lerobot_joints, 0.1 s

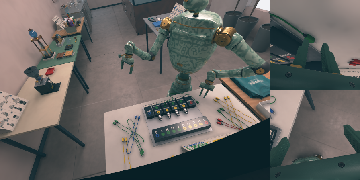R joints 38 4 8 101 123 148 112, 541 -309 309, 42 0 -91, 0 -100 0, 110. L joints -7 65 -74 129 -8 -80 128, 171 284 54, 54 7 -84, -16 99 -2, 26. Torso joints 484. Base. Camera 1033 443 985, -40 -55 -73, -71 69 -13
{"right_j1.pos": 38.4, "right_j2.pos": 4.4, "right_j3.pos": 8.2, "right_j4.pos": 100.7, "right_j5.pos": 122.5, "right_j6.pos": 148.0, "right_j7.pos": 111.7, "right_grip.pos": 100, "left_j1.pos": -7.3, "left_j2.pos": 64.7, "left_j3.pos": -74.0, "left_j4.pos": 128.7, "left_j5.pos": -8.1, "left_j6.pos": -79.6, "left_j7.pos": 128.3, "left_grip.pos": 23, "t1.pos": 483.7, "forward.pos": 0.0, "left.pos": 0.0, "turn_left.pos": 0.0}

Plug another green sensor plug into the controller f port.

{"right_j1.pos": 38.3, "right_j2.pos": 4.1, "right_j3.pos": 8.5, "right_j4.pos": 100.6, "right_j5.pos": 122.7, "right_j6.pos": 147.5, "right_j7.pos": 111.8, "right_grip.pos": 100, "left_j1.pos": -7.4, "left_j2.pos": 59.5, "left_j3.pos": -69.7, "left_j4.pos": 129.6, "left_j5.pos": 4.7, "left_j6.pos": -91.6, "left_j7.pos": 135.0, "left_grip.pos": 23, "t1.pos": 485.0, "forward.pos": 0.0, "left.pos": 0.1, "turn_left.pos": 0.0}
